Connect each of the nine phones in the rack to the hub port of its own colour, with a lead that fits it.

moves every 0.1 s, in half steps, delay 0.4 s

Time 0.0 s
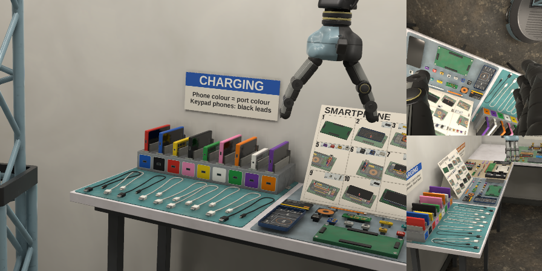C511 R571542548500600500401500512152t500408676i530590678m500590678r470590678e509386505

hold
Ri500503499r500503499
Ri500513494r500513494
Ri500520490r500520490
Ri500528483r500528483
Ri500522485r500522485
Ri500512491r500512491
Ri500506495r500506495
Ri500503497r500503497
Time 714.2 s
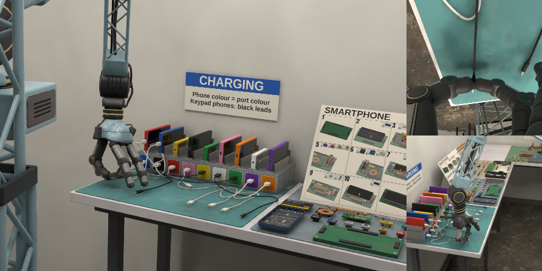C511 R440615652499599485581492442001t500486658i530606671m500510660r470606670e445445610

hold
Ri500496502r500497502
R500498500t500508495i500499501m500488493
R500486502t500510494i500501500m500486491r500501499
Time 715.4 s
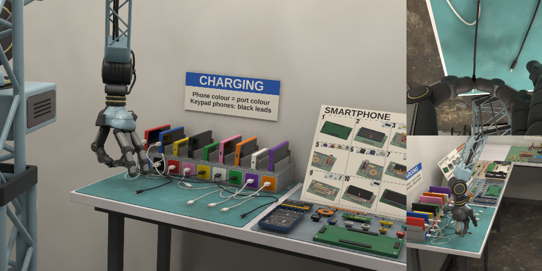C511 R442604654500600495588498453000t500486658i530598675m500510661r470598675e447434601

R521470510536440486500
R522474510533440483500
R523476512531440481500
R523478513528440480500
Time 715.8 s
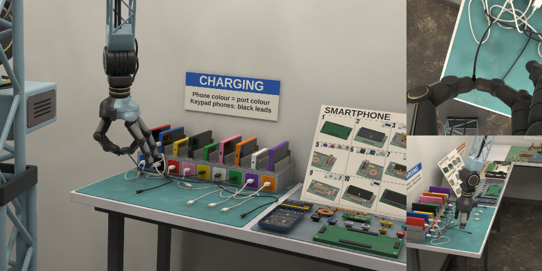C511 R447596656501598520599501489000t500486658i530596675m500510661r470596675e448426593

R528482515528438476500
R530486514525438474500
R528488515523438473500e486514521
R528492517520438471500
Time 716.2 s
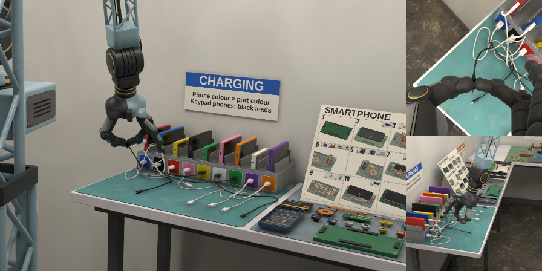C511 R452590660497589545591483538000t500486658i530595676m500510661r470596676e437420593

R528496519519438472500
R531498520515436472500
R533500520513436473500
R531504522513436475500
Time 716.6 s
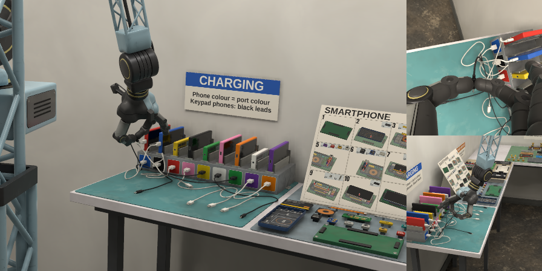C511 R458587663491582557558458570000t500486658i530595676m500510661r470596676e433422597

R529510522512434477500
R534512524508432482500
R534516526507432484500
R532520528506432489500
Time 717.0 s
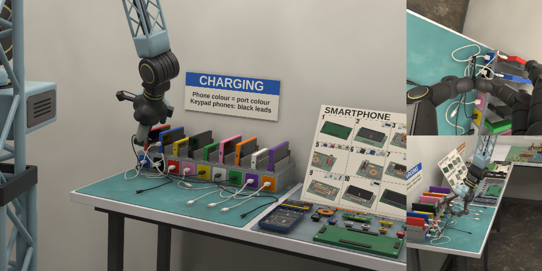C511 R463586667481579558516444582000t500486658i530595676m500510661r470596676e437426599

R533524530507432492500
R533526532506434499500
R532530534505436503500
R532534536503446504500
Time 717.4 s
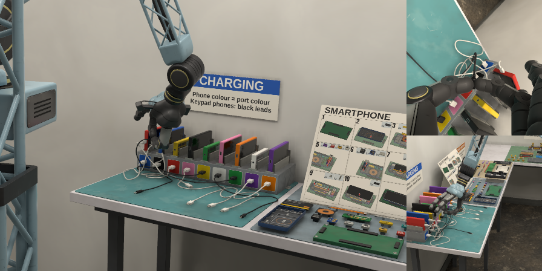C511 R470590673461580546461441570000t500486658i530595676m500510661r470596676e445438605

R530534537503462505500
R524524534503480504500
R518516527
R508508517
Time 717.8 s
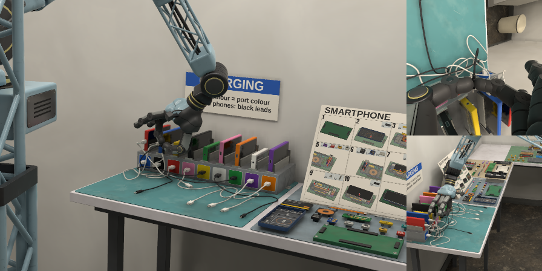C511 R477596680444578526434438543000t500486658i530595676m500510661r470596676e453459613

hold
R500500502
hold
Ri500508496m500482489r500508496
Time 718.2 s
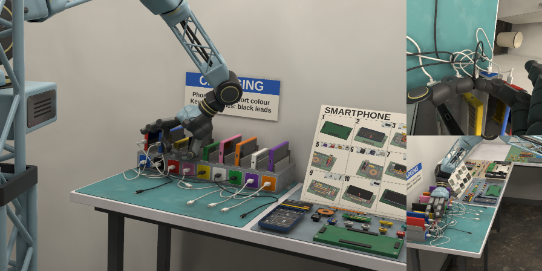C511 R481600685440577521431437536000t500486658i530595676m500510661r470596676e457470616

Ri500512494r500512494
Ri500511494r500511494
Ri500511493r500511493
Ri500511493r500511493
Ri500511492r500511492
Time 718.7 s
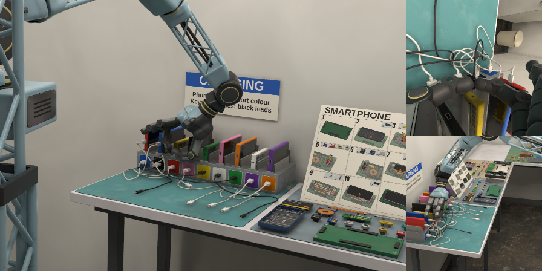C511 R481600685440577522431437536000t500487658i530602673m500510661r470602673e457470616

Ri500510492r500510492
Ri500510492r500508493
hold
hold
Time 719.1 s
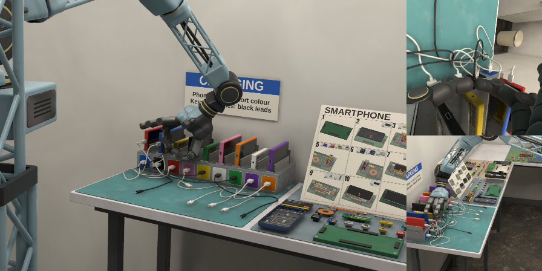C511 R481600685440577522431437536000t500487658i530615665m500510661r470616665e457470616

R502498500
R504496499
R506494501502498500500
R506494501
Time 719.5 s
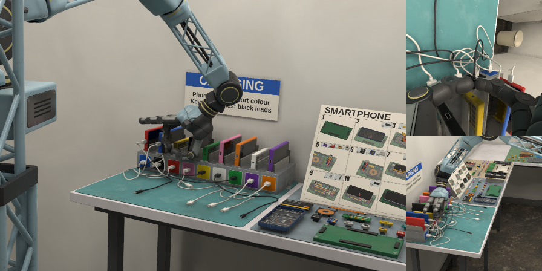C511 R481600685440577522431437536000t500487658i530625657m500510661r470623658e457470616

R504496501500498502500
R502498502500498502500
R502500500
hold
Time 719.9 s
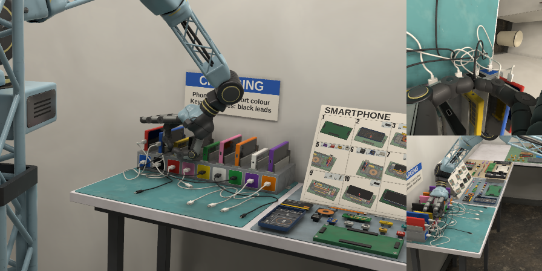C511 R482599686440577522431437535000t500487658i530625657m500510661r470623658e457470616

hold
hold
R498500502
R499502504498500498500
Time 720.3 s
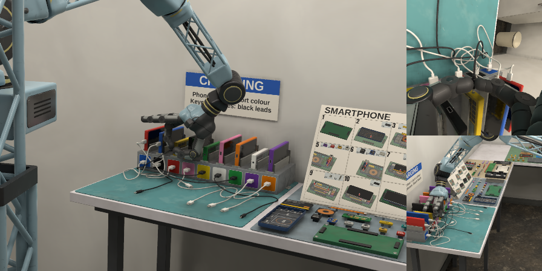C511 R483599686439577521431436534000t500487658i530625657m500510661r470623658e458470616

R497504507
hold
R498500502
hold
hold
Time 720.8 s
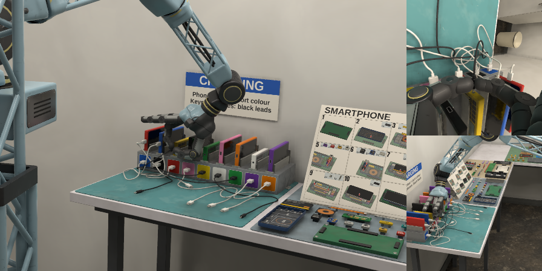C511 R483600686440577520431437535000t500487658i530625657m500510661r470623658e457471616

hold
R500502500
R500502502
R499502504
R498502502
R498502502
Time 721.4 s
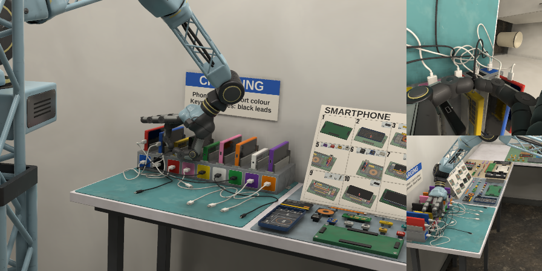C511 R483600687440577520431437535000t500487658i530625657m500510661r470623658e457471616

R500502502
R500502502
R500502502
R501502504
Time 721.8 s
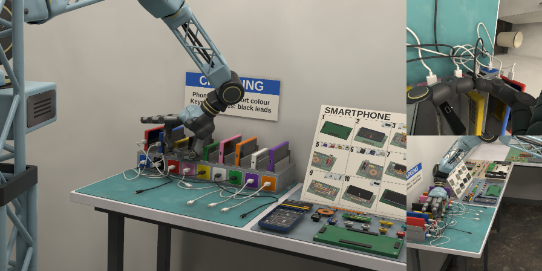C511 R482600687440577520431437535000t500487658i530625657m500510661r470623658e457472617

hold
R502500502
R502500502
R503500504
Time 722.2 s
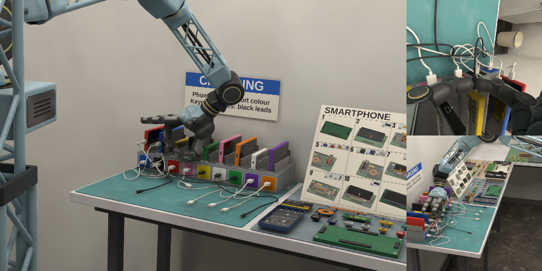C511 R483600688440577521431437535000t500487658i530625657m500510661r470623658e457473617

hold
R501500504
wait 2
R501500504499502496500
R501500506498504492500
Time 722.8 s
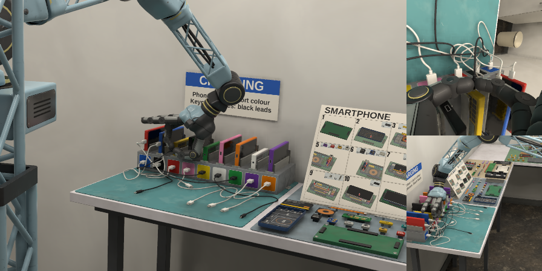C511 R483600688440577520431437535000t500487658i530625657m500510661r470623658e457473617

R499498506498506488500
R499498506499506488500
R501498506499506488500
R501498506499504488500
R502498508500504490500
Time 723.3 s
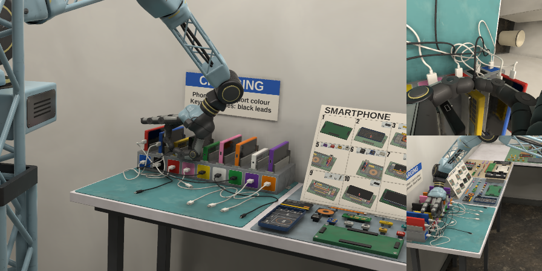C511 R483601688443580521429440537000t500487658i530625657m500510661r470623658e454470618

R504498509498502492500
R504498509
hold
R503498505
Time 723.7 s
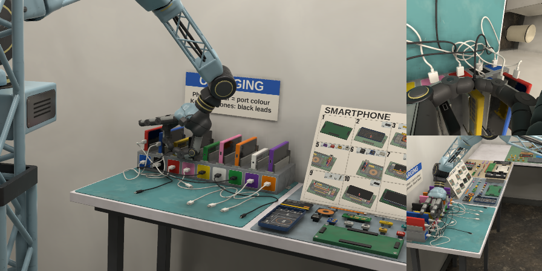C511 R483601689450584522426445539000t500487658i530625657m500510661r470623658e451467618

R504498507
hold
hold
hold
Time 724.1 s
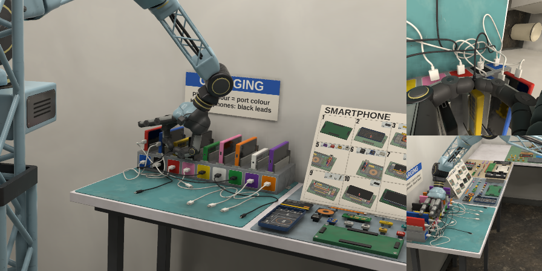C511 R483601690453586522425448541000t500487658i530625657m500510661r470623658e449466619

hold
hold
hold
hold
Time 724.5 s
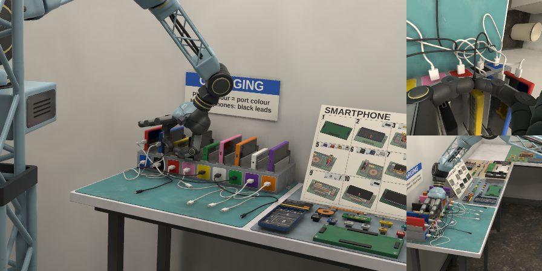C511 R483601690453586522425448541000t500487658i530625657m500510661r470623658e449466619

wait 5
R504498507
hold
R504498509
hold
R506498511
hold
hold
R504498507t500509495i500502498m500486492r500502498
R503498505t500503498i500501499m500495497r500501499
R503500504t500499500i500499500m500501500r500499500
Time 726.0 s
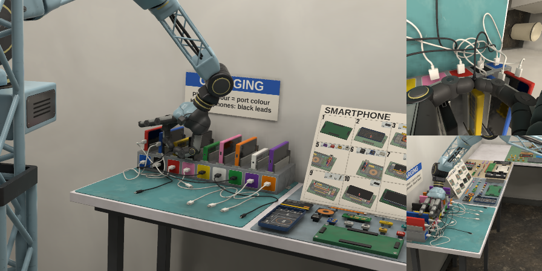C511 R483601690453586522425448541000t500487658i530625657m500510661r470623658e449466619

R501500504r500499501
Rt500499500m500501500
R500498502t500498500m500501500
R504494497t500496500i500505496m500503500
R505488493t500494500m500505500
R510478488m500503500
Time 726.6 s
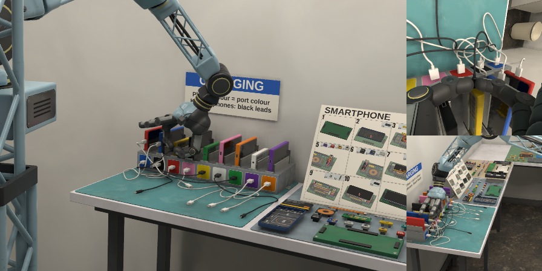C511 R483601690453586522425448541002t500487657i530621660m500511661r470624657e449466619

R513470483
R514466481t500501500e507472484
R513468483m500500499r500501499
R508480490
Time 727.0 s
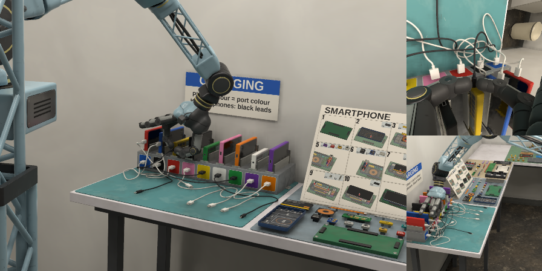C511 R484599689453586522425448541009t500482657i530622659m500515661r470624658e449464618

hold
hold
hold
hold
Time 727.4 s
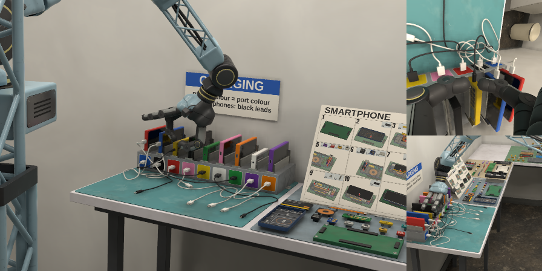C511 R487592685453586522425448540010t500482657i530623658m500515660r470624657e450459615

R495498487t500498500m500502500
R492496471
R487496450501494496500
R486498433504486491500
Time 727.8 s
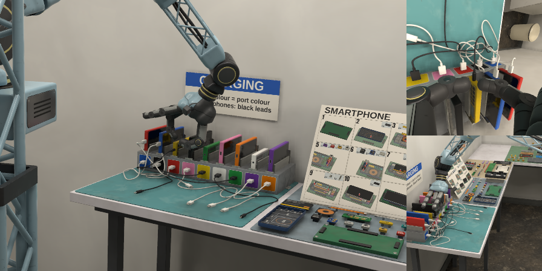C511 R487592685453586522425448540010t500483657i530623658m500515660r470624657e450459615

R486502423506474482500
R491508418507462476500e479448480
R499512427506454470500e478458484
R510516439506446468500
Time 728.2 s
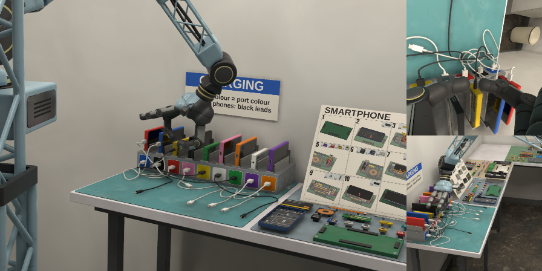C511 R484592675455587522421450536013t500481658i530623658m500517660r470624657e448452613

R520520457504442469500
R530526475501440467500
R540532496498440470500
R544536513496442472500
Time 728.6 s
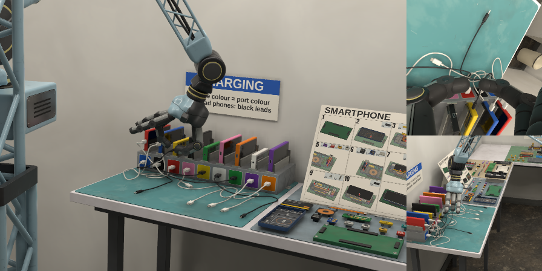C511 R484595659468594514406467504013t500481658i530623658m500517660r470624657e443442609

R544540523495452477500
R536544527496464482500
R523542522498480490500e487552533
R513536514
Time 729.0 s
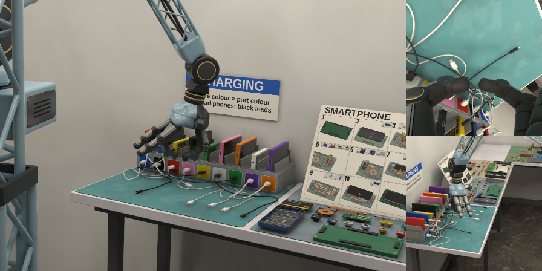C511 R491600656482598505407485467013t500481658i530623658m500517660r470624657e440444611

R505520505500500498500
R502506502
hold
hold
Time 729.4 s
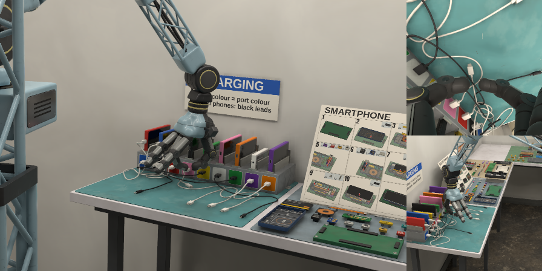C511 R498610661492600499416493447013t500481658i530623658m500517660r470624657e438456619

R496506501502498498500t500501500i500501499m500499499
R494510499502494498500t500503499i500499500m500496498r500497503
R494516499502492498500t500501500i500501499m500499500r500500501
R494522499503492495500t500503499i500501499m500496499r500498502
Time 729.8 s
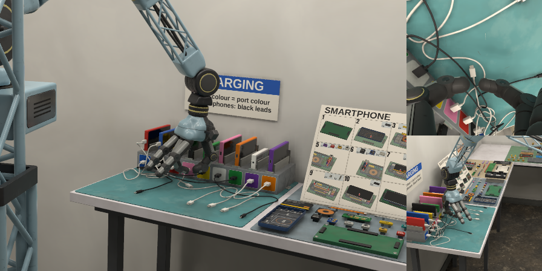C511 R498611661492600499415493447013t500481658i530623658m500517660r470624657e438457620

R496524499503494495500t500500501m500501501r500501499
R498520498502496498500i500505496
R500516500
R502514500500498500500
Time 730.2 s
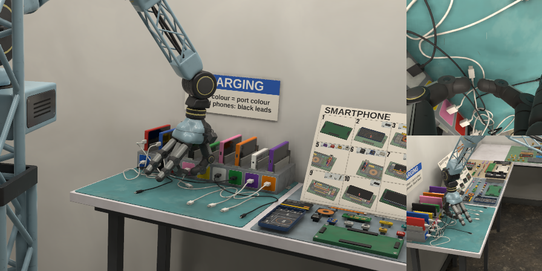C511 R497614661495600501418496443009t500482657i530621661m500515659r470624658e437458620

R502510502i500501499
R503506504
R503506504
R500506502
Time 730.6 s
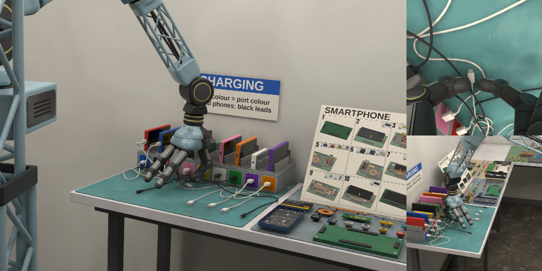C511 R497618661496600501419497441010t500482658i530624658m500516660r470624657e438459621

R500508500
R500508500
R500508500
R500506500
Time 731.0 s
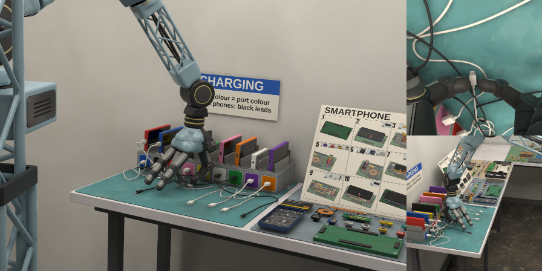C511 R498619662496600501419497441010t500482658i530625657m500516660r470624657e438461621

R500504500
hold
Rt500499500
hold
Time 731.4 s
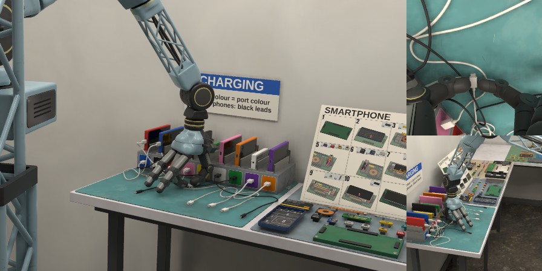C511 R498621662496600501419497441010t500482658i530625657m500516660r470624657e439463622

Rt500501500m500499500
Rt500504500m500495500
hold
Rt500504500m500495500
R498502498t500501500m500497499
Rt500505497i500496504m500492495r500495504
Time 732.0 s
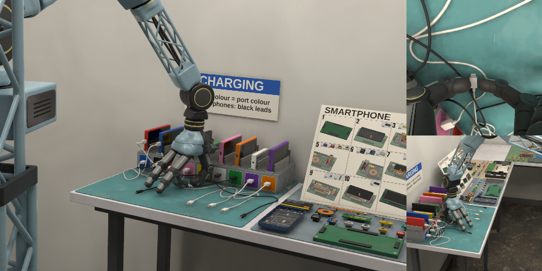C511 R498621662496600501419497441008t500483657i530625657m500514660r470624657e439463622

Rt500509495i500493506m500487492r500493506
Ri500493506m500486492r500492506
Ri500492506r500492506
Ri500492506r500492506
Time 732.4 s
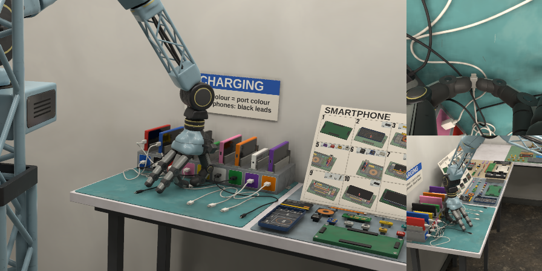C511 R498621662496600501419497441006t500484658i530625657m500513661r470624657e439463622

Ri500492506r500492505
Rt500510495i500492505m500486492r500492505
Ri500492505r500492505
Ri500492505r500492505
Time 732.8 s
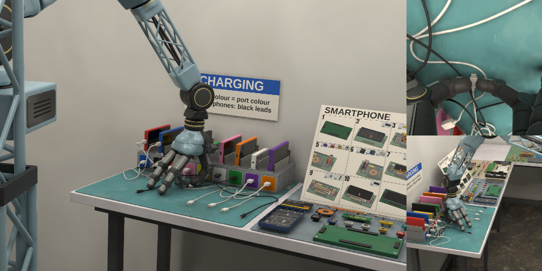C511 R498621662496600501419497441005t500484658i530615665m500512660r470616664e439463622

Ri500492505r500492505
hold
hold
R500502500i500492505m500485491r500492505
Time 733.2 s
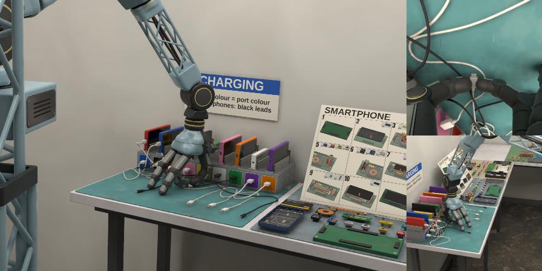C511 R497621661495600500420496441005t500484658i530612667m500512660r470612666e439463622

R500498500
R500494498
R500490498i500492505r500492505
R499488496i500492505r500492505
R499488496r500492504
R499490496r500491504
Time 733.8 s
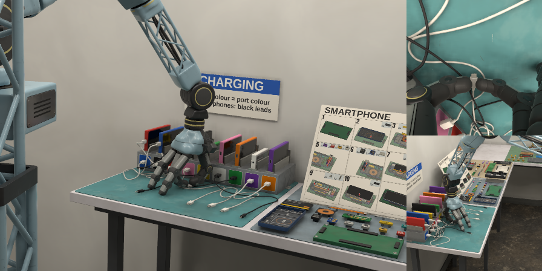C511 R497620661495600500420496441005t500484658i530608669m500512660r470609668e439462622

R500492498
hold
hold
hold
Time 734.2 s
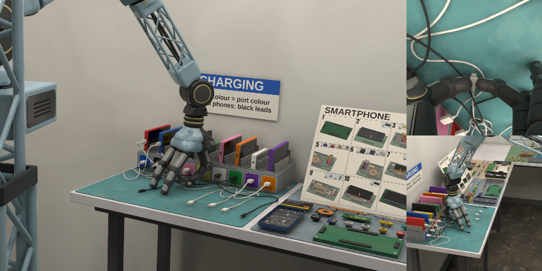C511 R497618660496600501419497441005t500484658i530600674m500512660r470600674e438460621

R496498491
R490494480500502500500
R484492471500512500500
R481492467500522502500
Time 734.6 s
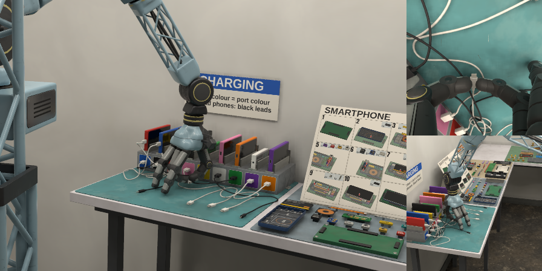C511 R497617660496600501419497441005t500484658i530600675m500512660r470595676e438459621

R479492468501528504500e501474487
R481492469501534504500e499476488
R481494469499536504500e494482493
R480496474499536504500
